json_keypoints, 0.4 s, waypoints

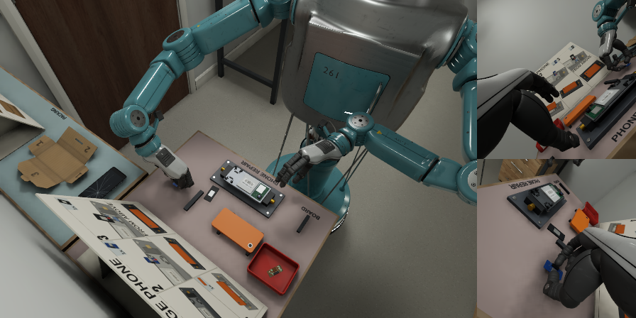R 545 -295 8, 0 0 -100, 12 99 0, 4, tips 18 33 106, 18 60 108, 7 43 68. L 430 -22 80, 61 -30 -73, -66 32 -68, 72, tips 15 -3 124, 21 -90 125, 4 -90 126. Base. Camera 858 46 739, -52 -26 -81, -48 88 2
{"right": {"points": [544.9, -295.6, 128.0, 543.6, -307.2, 7.9, 546.4, -283.7, 8.0], "thumb": [17.7, 33.0, 106.0], "index": [18.2, 60.0, 107.7], "middle": [6.6, 43.4, 67.6]}, "left": {"points": [356.6, 13.1, 168.1, 399.9, -7.8, 48.9, 460.7, -36.9, 111.8], "thumb": [15.2, -3.1, 124.4], "index": [21.1, -90.2, 125.4], "middle": [4.0, -90.5, 125.5]}, "base": [0.0, 0.0, 0.000]}

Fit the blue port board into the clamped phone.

{"right": {"points": [528.9, -271.3, 160.0, 527.7, -281.2, 40.0, 530.2, -261.0, 40.0], "thumb": [17.6, 34.0, 104.9], "index": [18.6, 56.4, 106.0], "middle": [6.6, 43.3, 65.0]}, "left": {"points": [356.6, 13.1, 168.0, 399.8, -7.8, 48.7, 460.8, -36.9, 111.8], "thumb": [15.2, -3.2, 124.4], "index": [21.0, -90.4, 125.4], "middle": [4.0, -90.6, 125.5]}, "base": [-0.1, -0.1, 0.000]}
